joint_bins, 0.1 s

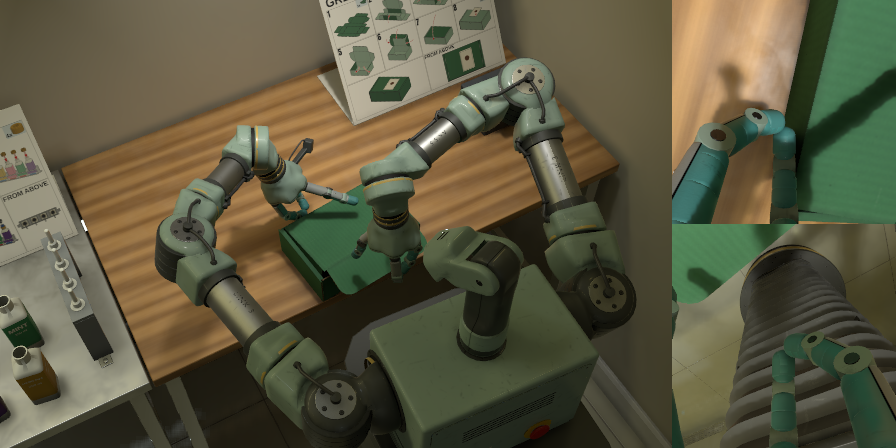R joints 110 14 -94 123 -99 100 40, 317 -17 968, -8 -6 -99, -81 -57 10, 54, tips 0 -88 145, 8 4 147, -7 4 147. L joints 96 22 -107 72 -84 76 -104, 591 59 874, -3 -36 -93, -57 -76 31, 74, tips 0 118 122, 7 -4 147, -8 -4 147. Torso joints 297. Base. Camera -450 381 2262, 56 -21 -80, -40 -92 -4

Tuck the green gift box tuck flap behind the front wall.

124 128 124 131 123 124 128 95 128 128 128 128 128 128 128 128 128 133 126 121 138 116 122 142 132 128 128 128 128 128 128 128 128 128 128 128 128 128
